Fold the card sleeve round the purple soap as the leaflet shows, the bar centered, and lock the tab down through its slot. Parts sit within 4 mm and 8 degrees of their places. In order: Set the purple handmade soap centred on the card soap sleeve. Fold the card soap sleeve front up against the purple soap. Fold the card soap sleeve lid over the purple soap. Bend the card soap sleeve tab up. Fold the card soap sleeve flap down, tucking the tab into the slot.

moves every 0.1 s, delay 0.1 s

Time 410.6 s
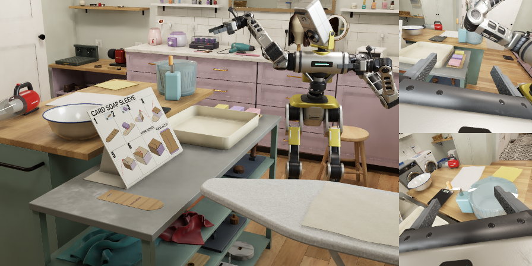C518 R518569903406529481482504598110e597588857 L672601825405507530531516594110e753649849

hold
R500498500 L500498500
R500492500e500492500 L500492500e500492500
R500484500e500483500 L500484500e500483500
R500476500e500477500 L500476500e500477500
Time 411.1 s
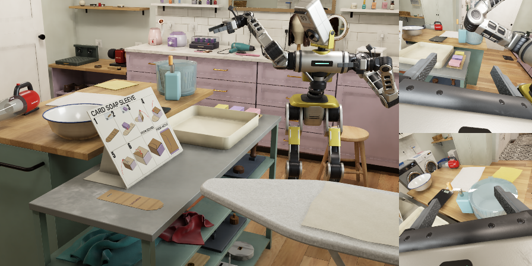C518 R518565903406529481482504598110e597584857 L672597825405507530531516594110e753646849

R500473500e500475501 L500473500e500475498
R500475500e500477501 L500475500e500477498
R500479500e500480500 L500480500e500480500
R500480500e500480500 L500481500e500480501
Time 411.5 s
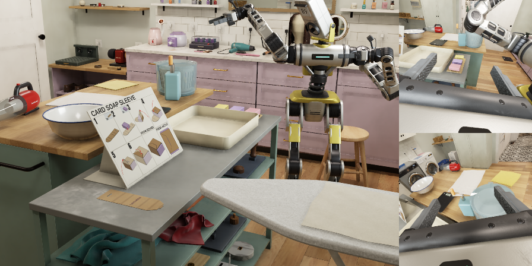C518 R518555903406529481482504598110e597577857 L672588825405507530531516594110e753638849

R500480500e500479500 L500480500e500480501
R500480500e500479500 L500479500e500479500
R500481500e500480499 L500480500e500480501
R500485500e500483498 L500485500e501483503
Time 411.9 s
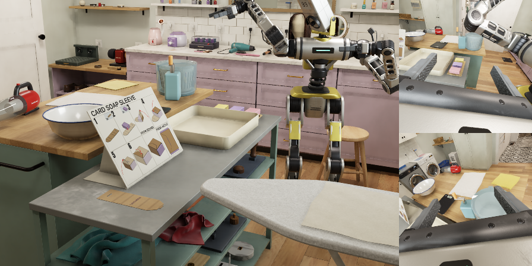C518 R518547903406529481482504598110e597568857 L672579825405507530531516594110e753629849

R500493500
L500499500
hold
hold
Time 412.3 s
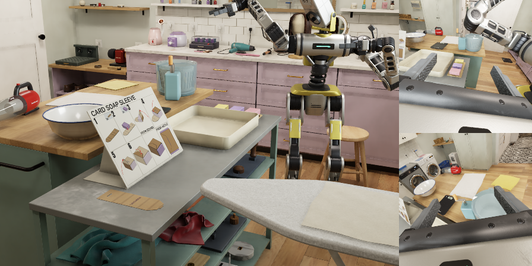C518 R518544903406529481482504598110e597563857 L672577825405507530531516594110e753625850

hold
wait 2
R500500501501501500500
R499500502503502500500
R498500503505503500500
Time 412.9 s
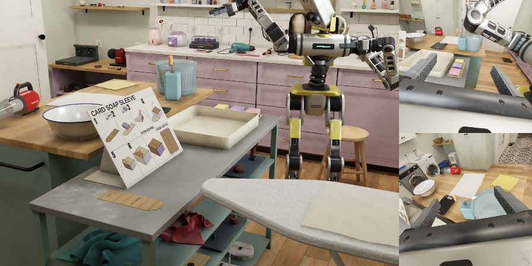C518 R518544904406530483483502599110e596564857 L672576825405507530531516594110e753625849

R498501505506504499500e493509499
R498501507507505499500e490513499
R498500507509506499500e489515500
R498499508511507500500e489517500
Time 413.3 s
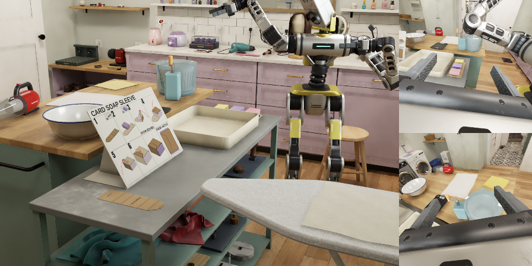C518 R517544906406532491489493599110e594567857 L672576825405507530531516594110e753625849

R498498509512509500500e488520500
R499497510513510500500e486523501
R500495509515511500500e485524503
R501493509517512501500e484526505
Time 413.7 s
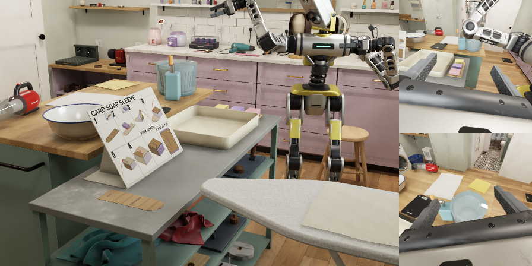C518 R516543910406532510502475597110e589576857 L672576825405507530531516594110e753625849

R502491509519512501500e482528507
R503488507520513502500e482529509
R505486505522514502500e482530511
R507483501523515503500e481531514
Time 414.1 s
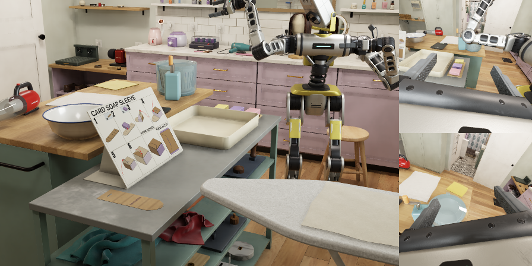C518 R518538913411521539522445581110e580590861 L672576825405507530531516594110e753625849

R509480497525516505500e480532518
R511478492526517506500e480532521
R513477486528517507500e480530524
R515477479529517508500e480530528
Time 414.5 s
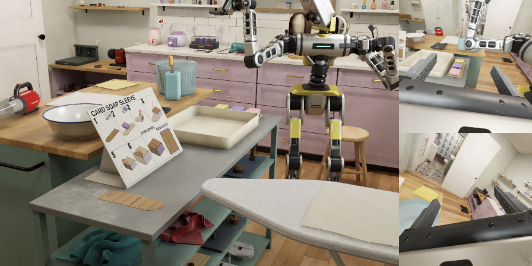C518 R522530911421499561541425552110e573601867 L672576825405507530531516594110e753625849

R517478471530517509500e480527531
R520480463532517511500e481525534
R522485455534516512500e481522537
R523491446535516514500e482518539
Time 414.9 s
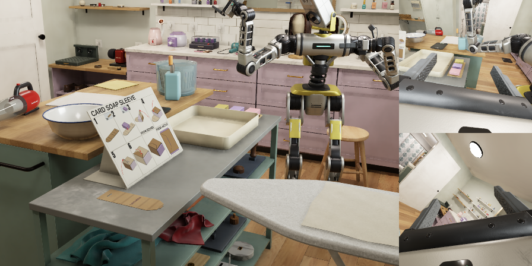C518 R531521895444452567562422495110e563615884 L672576825405507530531516594110e753625850

R523500438536515515500e482513541
R523510431537514517500e483509542
R524522427538514518500e484504542
R524536425539513519500e485498542
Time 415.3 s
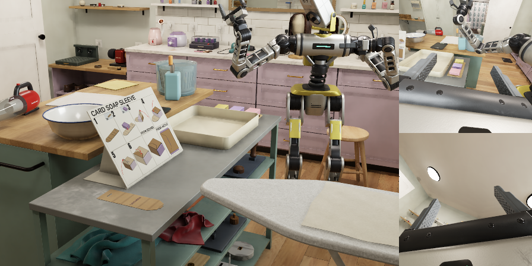C518 R540523870469415543570449450110e557618897 L672576825405507530531516594110e753625849

R527551426540512521500e487494541
R538566434538511526500
R556578449532509533500
R572585467525505537500
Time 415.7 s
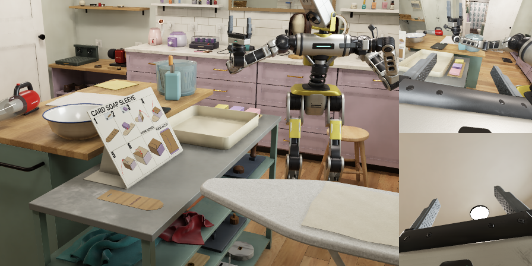C518 R554547840506401491566511425110e552617914 L672576825405507530531516594110e753625849

R581594475527498538500
R566595466538495531500
R531582456546498517500
R501566455547504506500
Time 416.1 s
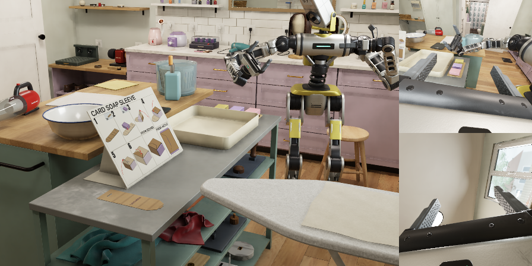C518 R583590823550435443546576455110e549610925 L672576825405507530531516594110e753625850

R485559461545509501500e492469505
R478554469541512502500e493468503
R476541476533514507500e495471504
R479521481524514514500e497476502
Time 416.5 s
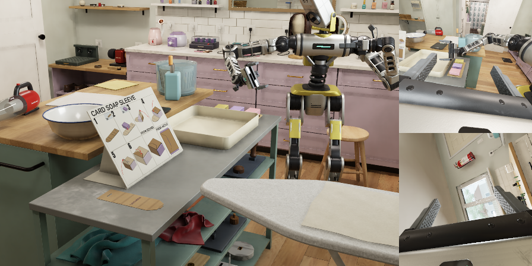C518 R576611811542476412541591495110e546600926 L672576825405507530531516594110e753625849

R482499484515513522500e497477502
R485481487508512528500
R485471491505510530500
R485470496505508530500
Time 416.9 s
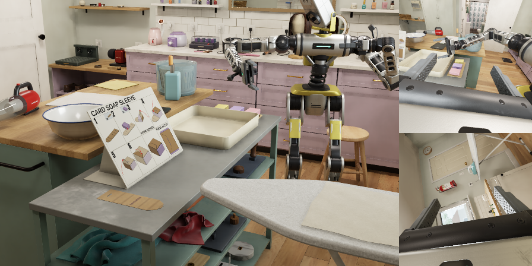C518 R568608804525508403503600509110e545589928 L672576825405507530531516594110e753625849

R483470501505508530500e499485507
R483472506506507529500e500487508
R483474511507507527500e500490509
R483476516508506525500e501491512
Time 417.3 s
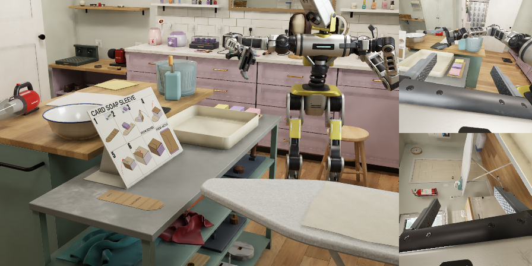C518 R562597806510522403467593518110e546585930 L672576825405507530531516594110e753625849

R483479519508506524500e502492511
R484484521509505523500e502494512
R485492524512504522500e502496512
R486504527515502520500e502498513
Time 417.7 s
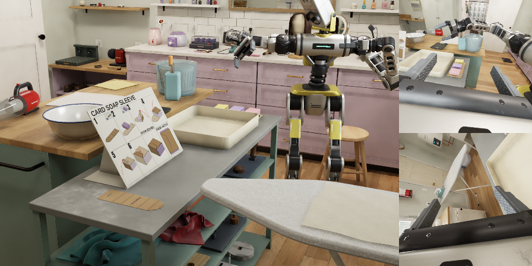C518 R555589814492535407439572533110e547581935 L672576825405507530531516594110e753625849

R487519529519500519500e502499513
R490533529522498517500e502499510
R494541529523496514500e502498509
R497543529522495511500e502499508
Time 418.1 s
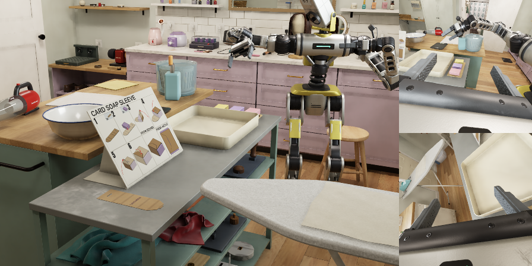C518 R550601828480559422422538549110e548580941 L672576825405507530531516594110e753625849

R498540529521494508500e502499507
R500537528520493507500e502499505
R501533527518493505500e501502506
R502529525516494504500
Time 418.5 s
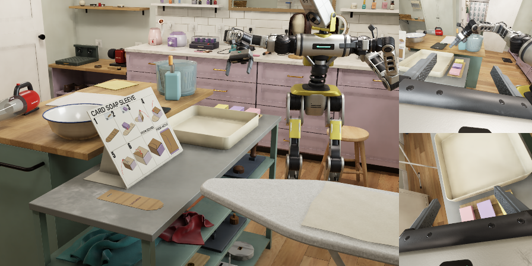C518 R550617841479577440414514549110e549580944 L672576825405507530531516594110e753625849

R502523522514494503500
R502521520513494502500
R502516516510495502500e501501502
R501512513507497501500e501502501
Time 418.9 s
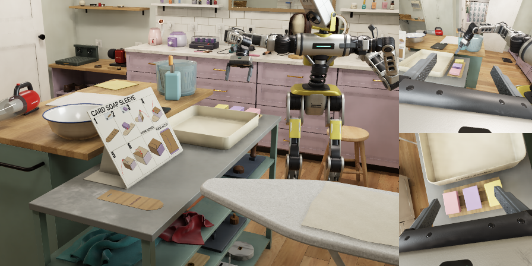C518 R550625848480586452410504544110e549579945 L672576825405507530531516594110e753625850

R501508509505498500500e500503503
R501504505503499500500
hold
hold
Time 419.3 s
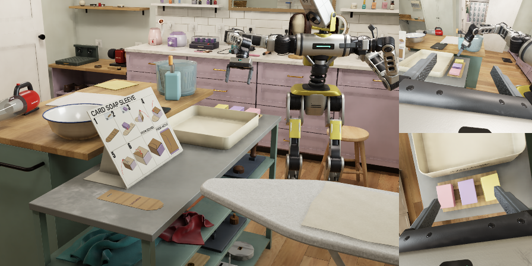C518 R551629852481588457409500541110e549580946 L672576825405507530531516594110e753625849

hold
R499505500500500500474
R500513500
R500525499
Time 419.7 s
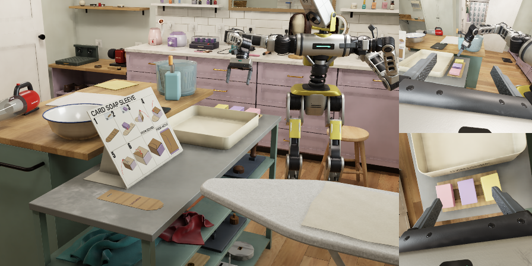C518 R551631852481588457409500541084e549580946 L672576825405507530531516594110e753625849

R500534498
R500539497
R501538497
R501529498
